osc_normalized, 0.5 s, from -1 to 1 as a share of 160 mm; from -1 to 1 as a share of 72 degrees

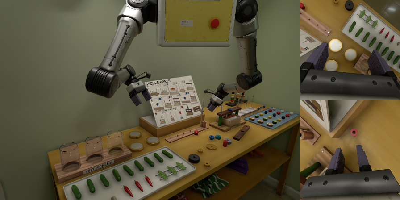R 434 -298 95, 5 48 -88, 99 -10 0, 31. L 93 214 279, -35 -50 -79, -83 55 2, 94. Base. Camera -874 232 594, 95 -5 -31, -5 -100 0

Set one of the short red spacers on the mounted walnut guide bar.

[0.059, 0.073, -0.123, 0.016, -0.009, -0.097, 0.34, 0.000, 0.000, 0.000, 0.000, 0.000, 0.000, -1.00, 0.000, 0.000, 0.000]
